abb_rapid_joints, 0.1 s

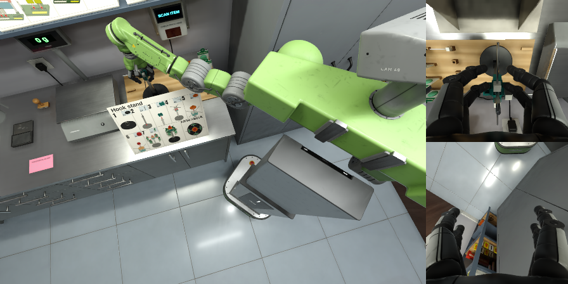R joints 2 8 71 28 129 136 37, 578 -211 142, 0 0 -100, 0 100 0, 126, tips 18 -74 147, 18 74 147, -18 74 147, -18 -74 147. L joints 102 54 22 38 62 -151 -80, -48 790 243, -2 1 -100, -76 65 2, 32, tips 18 24 147, 18 -24 147, -18 -23 146, -18 23 146. Torso joints 827. Base. Camera -322 165 1032, 24 20 -95, 58 -81 -2
T_ROB_R: MoveAbsJ [1.8,8.0,71.0,27.7,129.0,136.0,37.2], vmax, fine, tool0;
T_ROB_R: g_MoveTo 126.1;
T_ROB_R: Set_thumb [18.4,-73.8,146.7];
T_ROB_R: Set_index [18.4,73.6,146.7];
T_ROB_R: Set_middle [-18.4,73.6,146.7];
T_ROB_R: Set_ring [-18.4,-73.6,146.7];
T_ROB_L: MoveAbsJ [101.8,54.2,22.2,38.4,61.5,-151.1,-80.4], vmax, fine, tool0;
T_ROB_L: g_MoveTo 32.3;
T_ROB_L: Set_thumb [18.1,24.0,146.8];
T_ROB_L: Set_index [18.4,-24.3,146.5];
T_ROB_L: Set_middle [-18.4,-22.7,146.0];
T_ROB_L: Set_ring [-18.4,22.7,146.1];
Set_torso [827.5];
Set_base [0.0,0.0,0.0];

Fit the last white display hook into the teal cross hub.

T_ROB_L: MoveAbsJ [101.9,54.6,22.8,37.7,62.0,-151.8,-79.9], vmax, fine, tool0;
T_ROB_L: g_MoveTo 31.7;
T_ROB_L: Set_thumb [18.1,22.9,146.8];
T_ROB_L: Set_middle [-18.4,-23.1,145.8];
T_ROB_L: Set_ring [-18.4,23.4,146.0];
Set_base [0.1,0.0,0.0];
